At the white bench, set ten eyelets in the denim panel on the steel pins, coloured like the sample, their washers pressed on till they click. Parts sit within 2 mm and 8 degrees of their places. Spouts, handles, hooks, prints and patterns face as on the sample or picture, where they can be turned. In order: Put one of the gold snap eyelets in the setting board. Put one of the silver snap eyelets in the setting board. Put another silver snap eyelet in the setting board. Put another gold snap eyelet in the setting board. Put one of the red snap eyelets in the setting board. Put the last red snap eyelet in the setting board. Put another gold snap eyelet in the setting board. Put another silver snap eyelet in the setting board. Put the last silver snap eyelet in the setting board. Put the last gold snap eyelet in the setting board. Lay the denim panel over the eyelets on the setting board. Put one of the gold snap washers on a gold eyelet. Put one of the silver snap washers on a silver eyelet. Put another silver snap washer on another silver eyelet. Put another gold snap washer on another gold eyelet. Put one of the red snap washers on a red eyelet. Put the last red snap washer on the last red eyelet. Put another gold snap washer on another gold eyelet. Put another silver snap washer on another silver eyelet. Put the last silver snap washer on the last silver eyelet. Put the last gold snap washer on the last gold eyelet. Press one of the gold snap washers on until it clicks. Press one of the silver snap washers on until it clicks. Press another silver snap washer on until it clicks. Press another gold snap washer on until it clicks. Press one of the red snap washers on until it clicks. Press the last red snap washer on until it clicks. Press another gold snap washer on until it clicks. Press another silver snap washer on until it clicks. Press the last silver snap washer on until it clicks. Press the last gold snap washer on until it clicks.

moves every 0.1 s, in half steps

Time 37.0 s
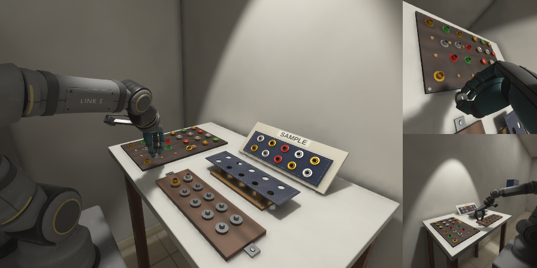C523 R467575394499600500524500597011t513526604i518549606m503549605e420519304

R589500387t501506499i500495499
R589502387e501524461
R588504388i500494498
R582512396t501506498i499493497m500499500
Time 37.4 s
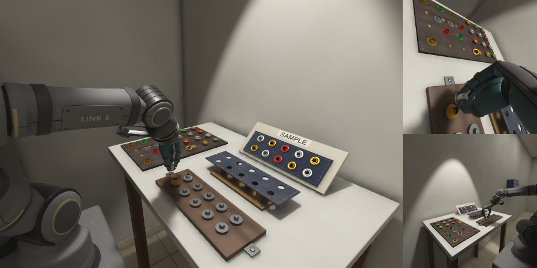C523 R480575376499600501524500597009t513527604i518549606m503549604e419523298

R571520411
R550528437i499494498
R530532465
R513526485
